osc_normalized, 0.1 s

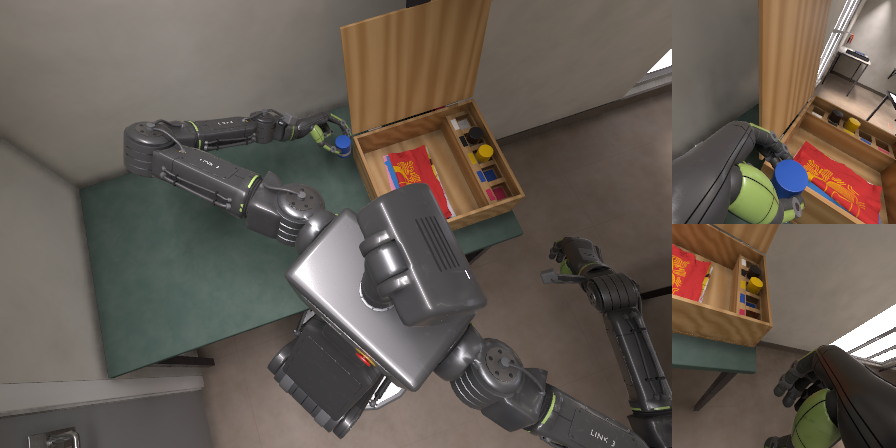R 391 -248 214, 0 0 -100, 86 51 0, 38, tips 8 6 124, 21 62 125, 4 57 125, -12 58 122, -28 59 109. L 317 350 186, 18 -79 -58, -97 -23 2, 35, tips 16 -22 124, 24 -72 125, 7 -72 125, -10 -42 56, -22 -42 51. Base. Camera -105 -41 1194, 22 24 -95, 66 -75 -3

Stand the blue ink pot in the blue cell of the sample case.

[0.000, 0.000, 0.000, 0.000, 0.000, 0.000, 0.21, 0.000, 0.000, 0.000, 0.000, 0.000, 0.000, 0.000, 0.000, 0.000, 0.000, 0.000, 0.000, 0.000, 0.000, 0.000, 0.036, -0.068, 0.004, -0.001, 0.000, 0.024, 0.58, 0.000, 0.000, 0.000, 0.000, 0.000, 0.000, 0.000, 0.000, 0.000, 0.000, 0.000, 0.000, 0.000, 0.000, 0.000, 0.000, 0.000, 0.000]
